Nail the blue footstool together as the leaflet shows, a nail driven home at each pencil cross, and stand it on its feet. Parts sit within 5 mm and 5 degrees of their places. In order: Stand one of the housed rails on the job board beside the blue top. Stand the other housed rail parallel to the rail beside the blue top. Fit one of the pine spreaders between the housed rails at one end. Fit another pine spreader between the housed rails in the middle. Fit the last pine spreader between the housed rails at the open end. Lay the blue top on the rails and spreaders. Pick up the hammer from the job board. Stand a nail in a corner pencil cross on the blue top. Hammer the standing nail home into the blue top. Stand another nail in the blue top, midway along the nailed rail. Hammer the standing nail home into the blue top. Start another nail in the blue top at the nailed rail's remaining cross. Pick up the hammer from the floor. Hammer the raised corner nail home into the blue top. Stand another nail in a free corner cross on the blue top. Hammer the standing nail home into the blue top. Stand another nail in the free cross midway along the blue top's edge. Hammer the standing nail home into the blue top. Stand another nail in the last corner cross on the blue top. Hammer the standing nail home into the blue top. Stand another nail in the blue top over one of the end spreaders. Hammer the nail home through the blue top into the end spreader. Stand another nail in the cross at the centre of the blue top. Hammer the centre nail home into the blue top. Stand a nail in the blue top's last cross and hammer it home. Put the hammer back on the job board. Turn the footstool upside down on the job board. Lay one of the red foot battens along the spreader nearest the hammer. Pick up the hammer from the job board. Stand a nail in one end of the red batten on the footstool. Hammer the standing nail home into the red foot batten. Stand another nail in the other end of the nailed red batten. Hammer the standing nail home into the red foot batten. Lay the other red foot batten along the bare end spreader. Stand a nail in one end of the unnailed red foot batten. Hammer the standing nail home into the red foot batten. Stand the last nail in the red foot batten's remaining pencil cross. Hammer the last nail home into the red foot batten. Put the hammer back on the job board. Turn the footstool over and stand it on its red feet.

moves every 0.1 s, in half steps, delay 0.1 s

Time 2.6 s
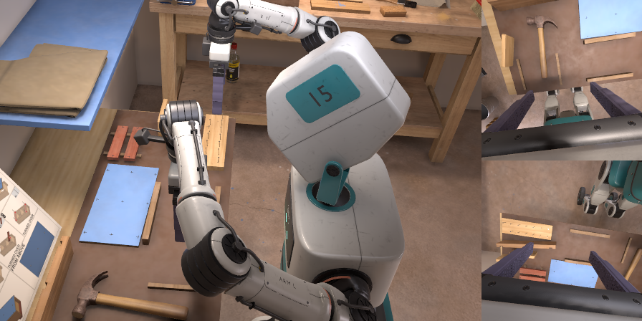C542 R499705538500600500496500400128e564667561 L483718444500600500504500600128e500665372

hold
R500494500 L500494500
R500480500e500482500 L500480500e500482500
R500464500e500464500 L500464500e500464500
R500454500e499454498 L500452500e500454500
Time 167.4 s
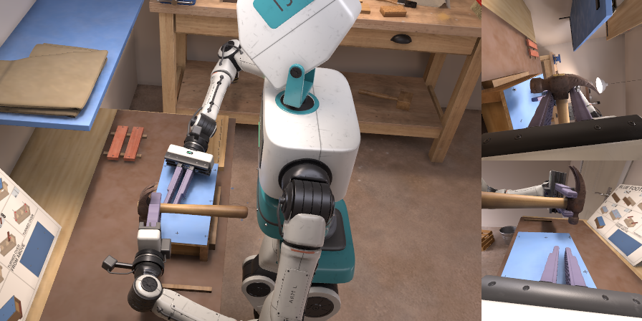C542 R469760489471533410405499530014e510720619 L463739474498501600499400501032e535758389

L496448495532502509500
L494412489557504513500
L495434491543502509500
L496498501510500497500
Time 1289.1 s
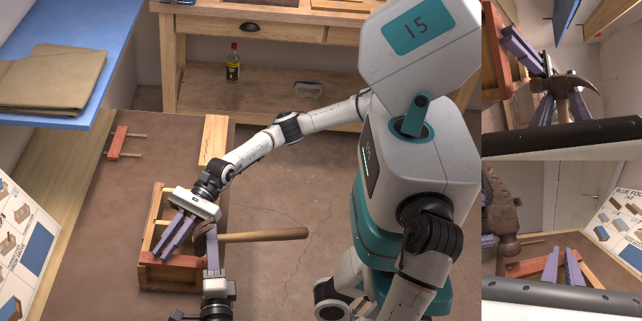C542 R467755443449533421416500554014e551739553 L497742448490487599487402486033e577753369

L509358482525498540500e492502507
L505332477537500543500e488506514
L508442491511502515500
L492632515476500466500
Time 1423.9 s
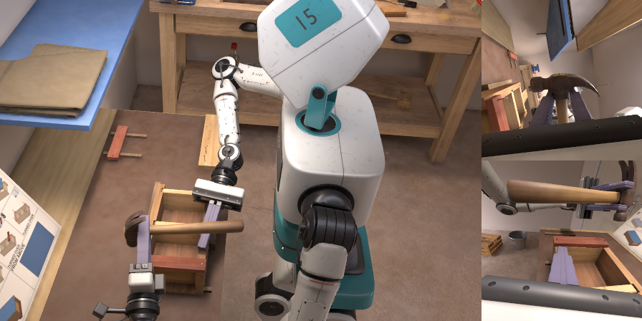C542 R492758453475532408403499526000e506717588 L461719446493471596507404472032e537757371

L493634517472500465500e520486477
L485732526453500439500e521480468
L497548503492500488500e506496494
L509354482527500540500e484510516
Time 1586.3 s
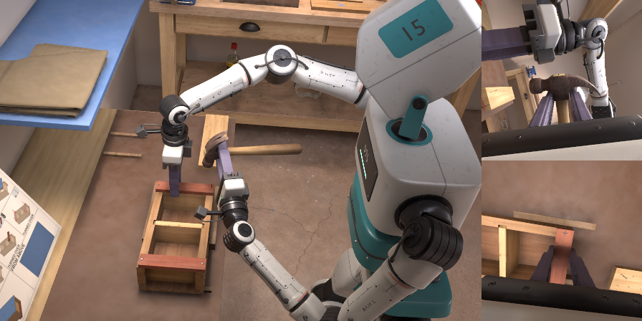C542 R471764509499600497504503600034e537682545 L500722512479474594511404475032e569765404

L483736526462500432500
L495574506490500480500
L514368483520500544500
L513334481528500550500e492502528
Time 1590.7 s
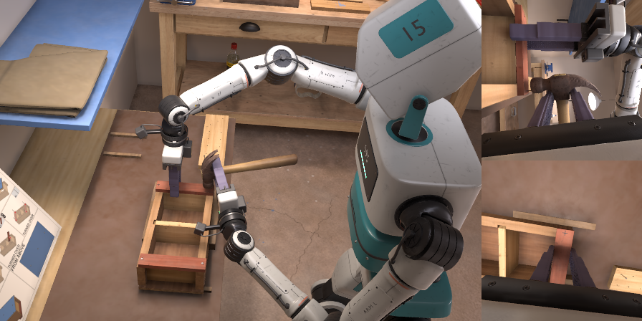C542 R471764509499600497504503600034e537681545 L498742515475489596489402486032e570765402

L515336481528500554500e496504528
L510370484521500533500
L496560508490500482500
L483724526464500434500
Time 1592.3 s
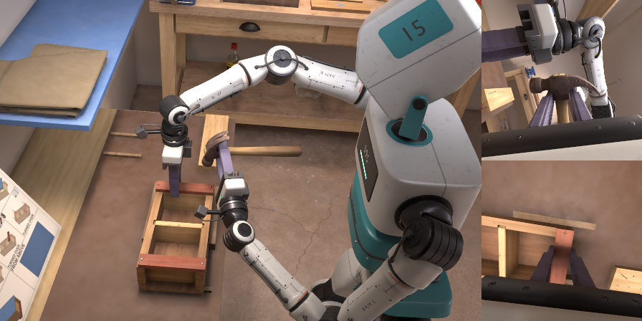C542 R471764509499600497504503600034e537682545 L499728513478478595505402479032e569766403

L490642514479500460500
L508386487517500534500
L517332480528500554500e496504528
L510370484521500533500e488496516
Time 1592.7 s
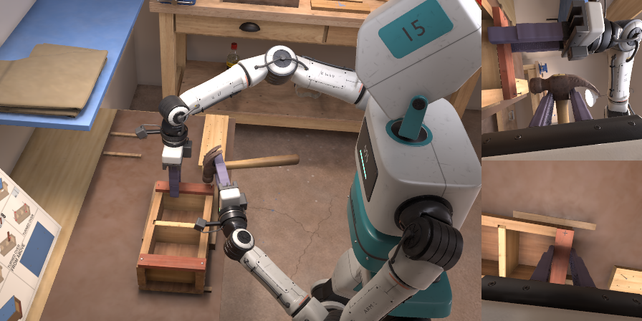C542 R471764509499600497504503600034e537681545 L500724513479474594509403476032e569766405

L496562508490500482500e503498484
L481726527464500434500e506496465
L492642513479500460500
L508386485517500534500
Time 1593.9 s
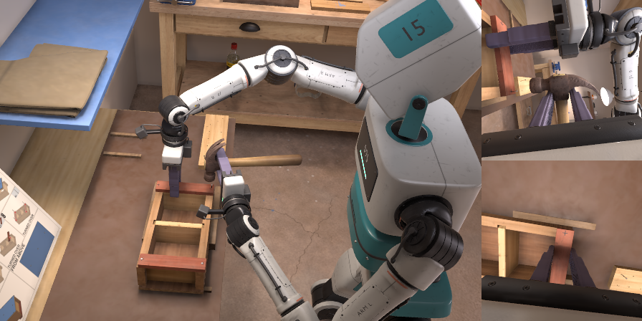C542 R471764509499600497504503600034e537682545 L500734513477500597500400500032e561757392

L503454501527502512500e532536542
L501412497553504521500e563564593
L498428494545500517500e551546582
L497474497519498507500e524518534
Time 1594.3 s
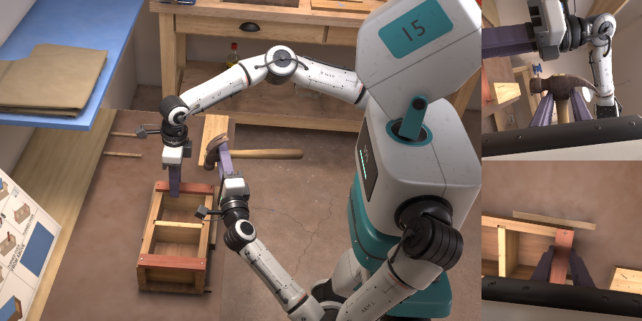C542 R471764509499600497504503600034e537682545 L501722513480473594511404474032e569766405

L491600511487500471500e514506485
L483738526461500430500e506498460
L491624511481500466500
L510382484518500538500
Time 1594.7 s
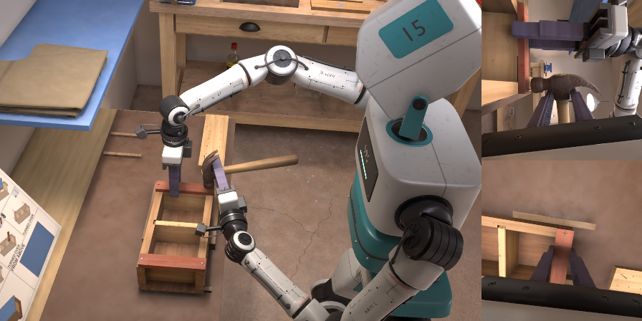C542 R471764509499600497504503600034e537682545 L499743515475488596488402484032e571766402

L515336481525500553500
L511386488
L495582510486500475500
L481736527461500430500e504496461
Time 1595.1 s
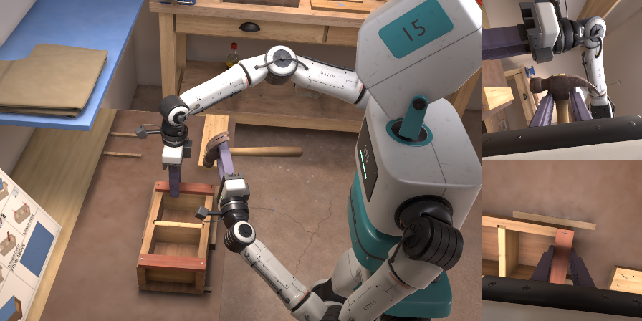C542 R471764509499600497504503600034e537682545 L500730514478479595502402479032e571766404

L491622511481500466500e504498480
L510382484518500538500e497500518
L512336479529500552500e497504530
L508386487518500530500e489498518
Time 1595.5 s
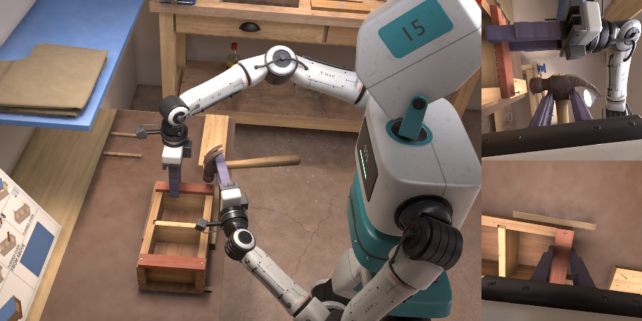C542 R471764509499600497504503600034e537681545 L500725513479473594508404474032e570766405

L494580508486500477500e505500482
L481732527461500430500
L492620513481500466500
L510384484518500536500
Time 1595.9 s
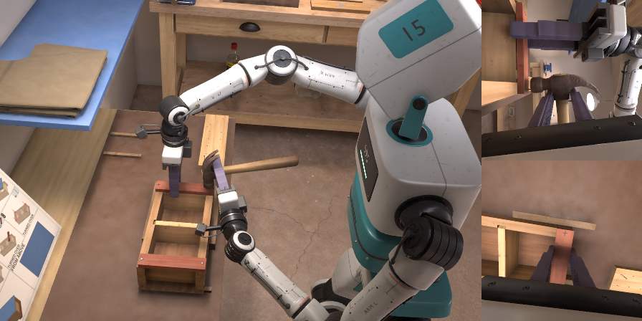C542 R471764509499600497504503600034e537682545 L499743515475487596488402484032e571766403

L515336481525500551500
L508386487
L495582510484500476500
L481736527462500432500e502496460
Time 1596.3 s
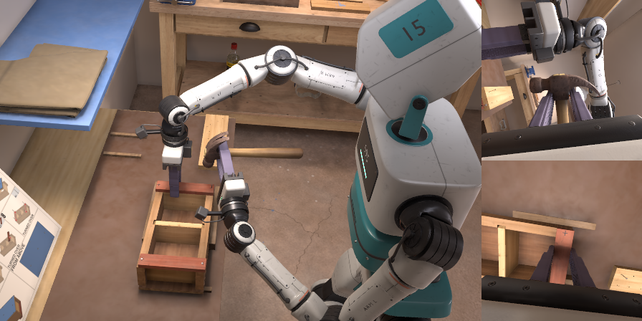C542 R471765509499600497504503600034e537682545 L500730514478479595502402479032e570766404

L491620511483500466500
L510384484518500536500
L513336481525500551500
L508384487
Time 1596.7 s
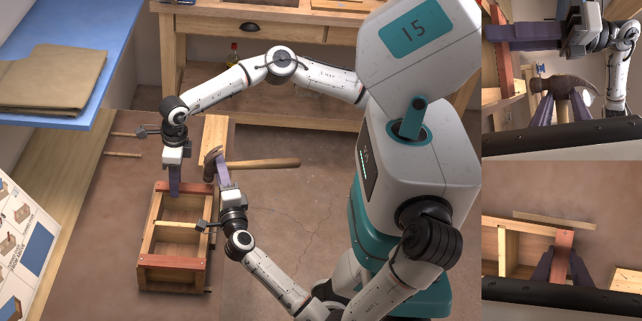C542 R471765509499600497504503600034e537682545 L500725513479473594508404474032e571767406

L494580508484500476500
L481734527462500432500e504494459
L491620511483500466500
L510384484518500536500
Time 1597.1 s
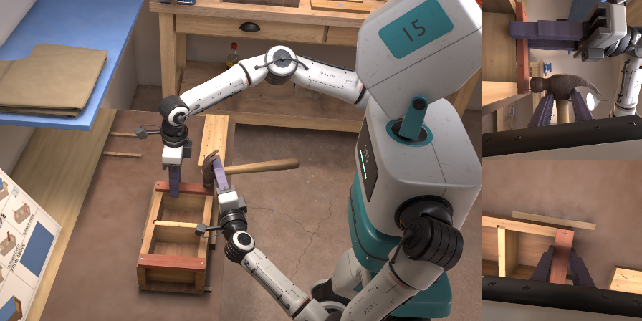C542 R471764509499600497504503600034e537682545 L499743515475487596488402484032e571766402

L513336481523500552500
L509384489
L494580508486500475500
L481734525464500432500e505498463
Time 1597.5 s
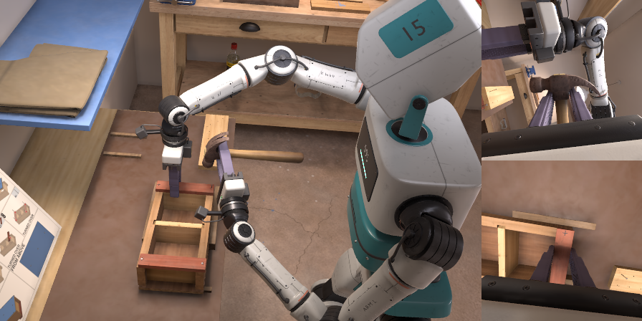C542 R471765509500600497504503600034e537682545 L500730514478479595502402479032e570766404

L491620511483500466500
L510384486518498536500
L515338481523500552500
L508384487515500529500
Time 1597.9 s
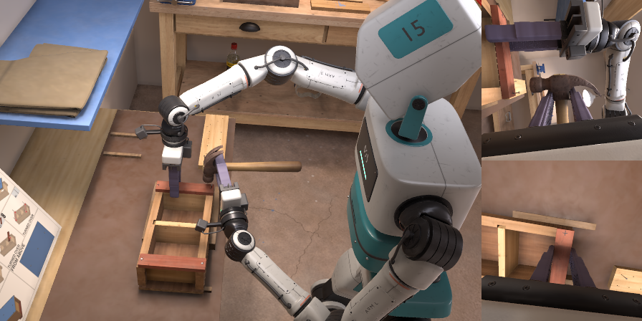C542 R471765509500600497504503600034e537682545 L500725513479473594508404474032e571767406

L494578508486500475500
L481734527461500430500e504494459
L491620511481500466500e504498480
L510384484518500536500e499500515
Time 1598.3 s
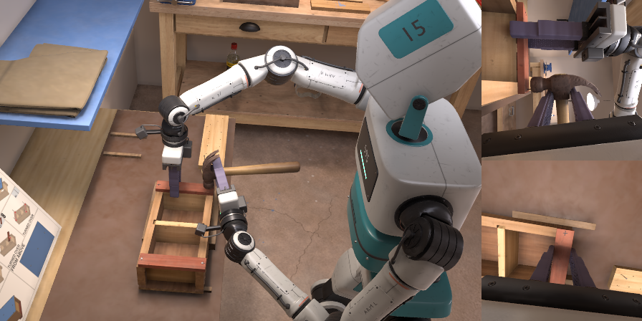C542 R471764509499600497504503600034e537682545 L499743515475487596488402484032e571766402

L512336479525500551500
L508384487
L495580510486500475500
L481734527461500430500
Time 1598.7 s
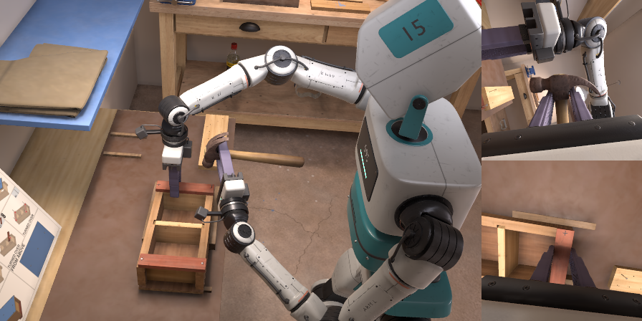C542 R471765509500600497504503600034e537682545 L500730514478479595502402479032e570766403

L491620511481500466500
L510384484518500536500e495500512
L514366483505500542500e471484482
L511450494472500511500e436448432
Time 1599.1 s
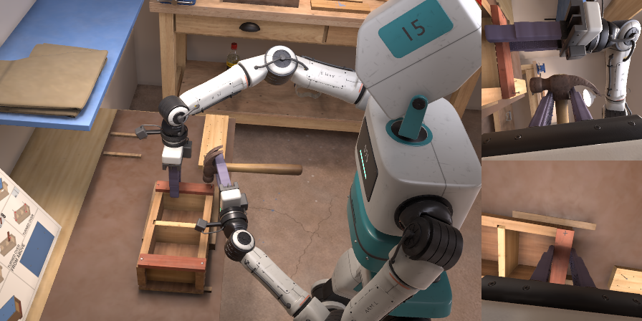C542 R471765509500600497504503600034e537682545 L500727513478479595506402480032e569765402

L504548499457498489500e442442422
L499532496478498490500e470468459
hold
hold
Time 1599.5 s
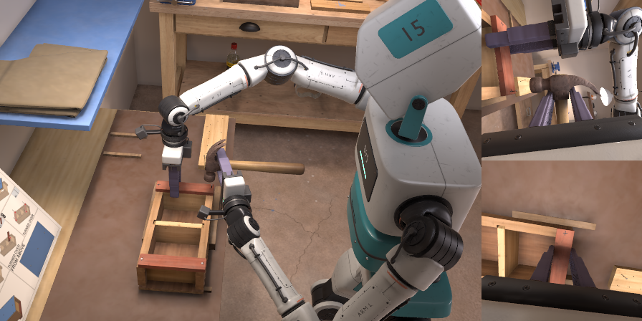C542 R471765509500600497504503600034e537682545 L501734513477500597500400500032e561758392

hold
hold
hold
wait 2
L500460500524502509500e532534540
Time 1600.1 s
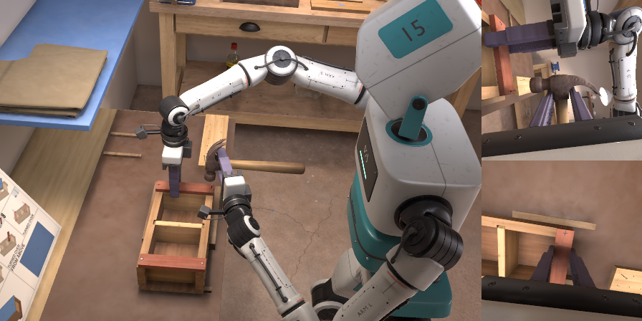C542 R471765509500600497504503600034e537682545 L501734513477499597500400499032e561758392

L501424496550504518500e565564593
L498430492549502516500e561552594
L496464495528498508500e530522549
L494556506496498482500e514506498
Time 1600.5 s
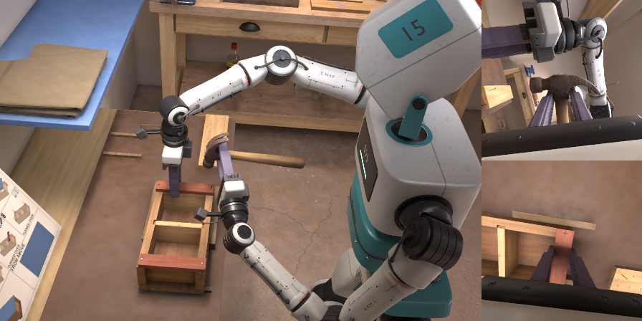C542 R471765509500600497504503600034e537682545 L500721512480469593510405470032e571767408

L484704524466500439500e509500462
L487682519469500449500
L506436492510500520500
L517344482523500553500
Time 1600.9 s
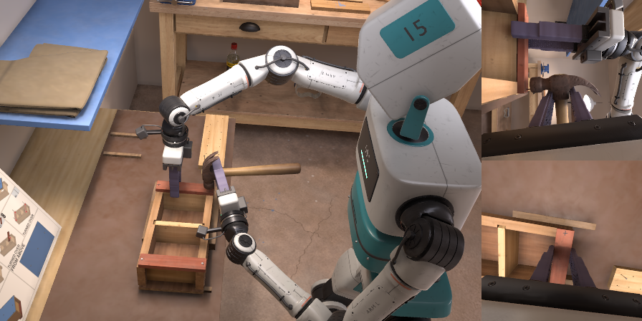C542 R471765509499600497504503600034e537682545 L499740514476483595493402481032e573768404

L510352484525500540500
L501518502496502493500
L484698522469500443500e509500462
L487678519474500450500
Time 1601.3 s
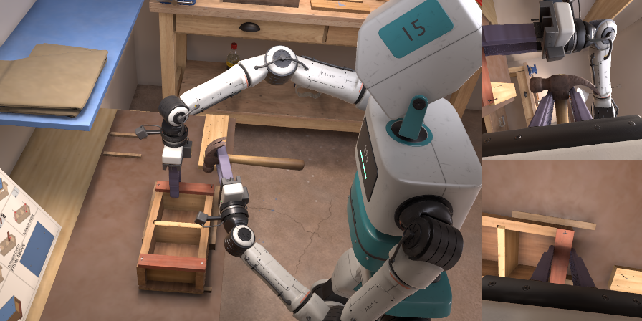C542 R471765509499600497504503600034e537682545 L499742515475485596490402482032e572767404

L506434492512500519500
L515344481523500552500
L509352482525500538500
L501516502498500492500
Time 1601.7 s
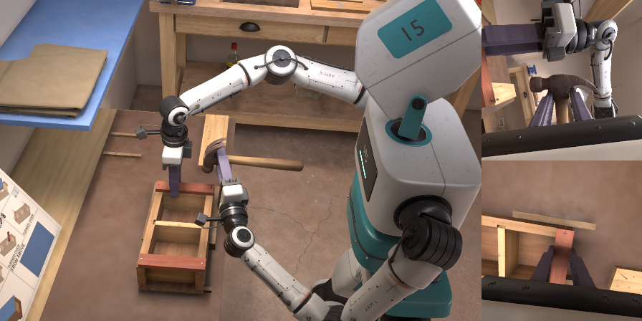C542 R471765509499600497504503600034e537682545 L501722512480470593509405471032e571767407

L484696522469500443500e509500463
L487678519472500450500
L504434492510500520500
L515342481525500551500
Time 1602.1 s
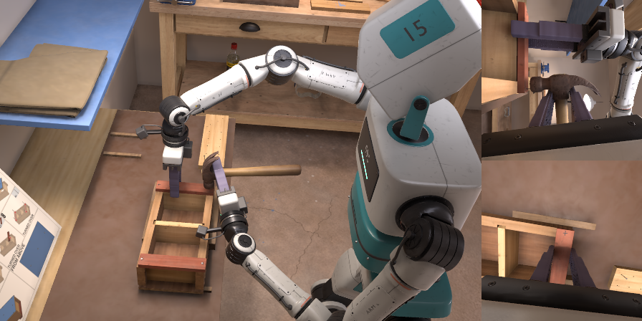C542 R471765509499600497504503600034e537682545 L499740514476483596493402481032e573767404

L509350482527500540500
L501516502498500494500
L484696522469500443500e509500463
L487678519472498450500e506498467
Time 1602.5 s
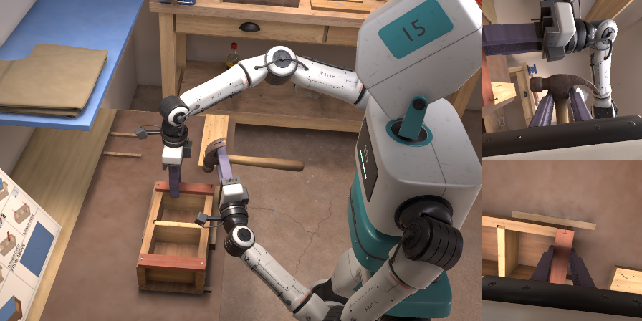C542 R471765509500600497504503600034e537682545 L499742515476485596490402482032e572767404

L505432490510498520500e501500508
L515342481525500551500e494500527
L507350483525500540500
L501516502498500494500
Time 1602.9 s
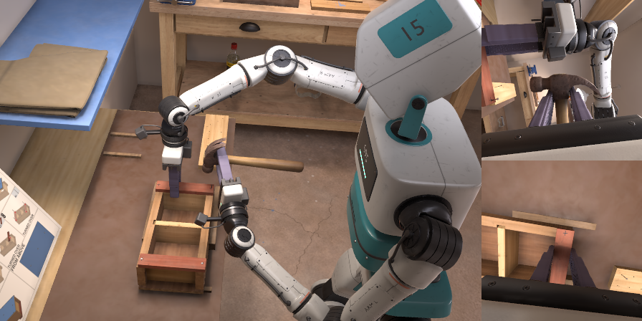C542 R471765509500600497504503600034e537682545 L500722512480470593509405472032e571767407

L484696522469500443500
L487678519474500450500
L506432492512500519500
L515342481523500552500e491500524
